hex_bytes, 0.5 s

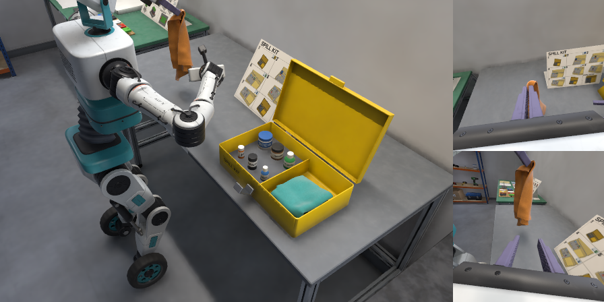R -109 734 1335, -22 47 86, 97 0 24, 49. L -216 571 1565, 61 67 42, 56 1 -83, 4. Base. Camera 994, -1 65 76, 100 1 0

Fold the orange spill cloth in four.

8008008008008008009D8800800800800800800FFF800800800
